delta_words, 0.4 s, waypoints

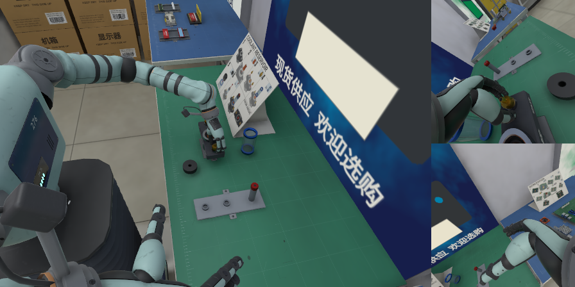R -14 272 108, 27 48 83, 82 33 -46, 81, tips 13 -10 103, 18 89 104, 3 90 105. L 18 715 640, -1 100 1, -60 -2 80, 31, tips 13 -18 105, 20 -62 105, 5 -61 105. Base. Camera 801, 2 74 67, 100 -3 0

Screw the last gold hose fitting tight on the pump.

R right 0 tipaway 0 L near 3 ccw 48 tipright 1t500500500i500500500m500500500 B500500500
